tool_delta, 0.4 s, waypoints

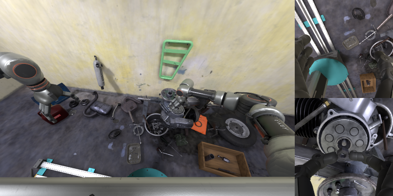R 271 685 514, 0 100 0, -93 0 -37, 17, tips 0 -20 129, 23 89 139, 0 15 130, -23 90 139. L -420 412 291, 0 100 0, 54 0 84, 116, tips 0 67 145, 23 -66 146, 0 -66 147, -23 -66 147. Base. Head 0 49. Camera 1110, 0 75 66, 100 0 0

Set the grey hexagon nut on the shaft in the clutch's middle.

R494501529501500500485t500502499i500501500m500495498r500500500 L500500500500500500501t500500500i500500500r500500500
